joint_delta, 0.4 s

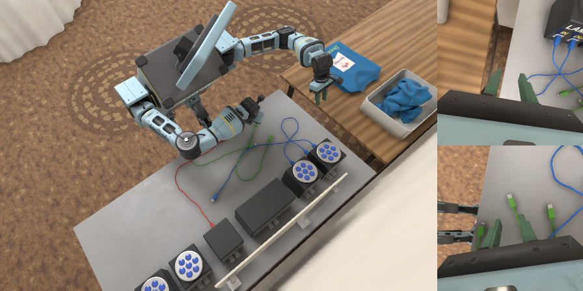R joints 125 -6 -87 87 99 -75 -26, 394 181 96, -15 30 -94, 89 45 0, 36. L joints 119 75 -69 97 84 -88 21, 548 486 162, 34 0 -94, 0 -100 0, 36. Torso joints 312. Base. Camera 917 -373 1233, -40 26 -88, 61 79 -4

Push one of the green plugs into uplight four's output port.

R465427486408494497386500 L499500500500500501500500 T501 B500500500
